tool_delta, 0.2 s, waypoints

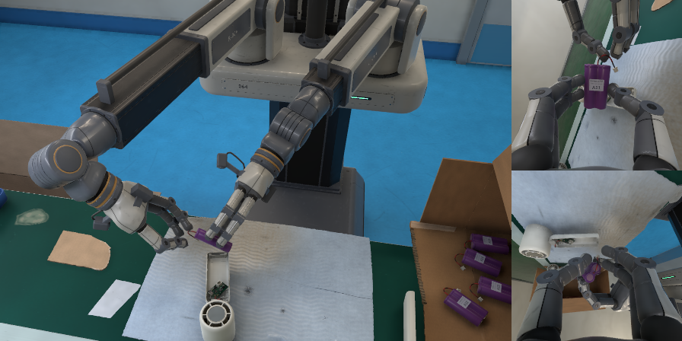R -139 645 520, 65 76 7, -10 -1 99, 13, tips 0 -16 145, 12 15 147, -12 15 147. L -74 643 515, -56 41 -72, -18 78 60, 31, tips 0 23 145, 12 -24 146, -12 -25 146. Camera 1503, 0 68 73, 100 1 0

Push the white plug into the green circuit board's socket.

R497501512503504503501t500501500i500499500m500500500 L500500500500500500485t500489497i500510497m500509498
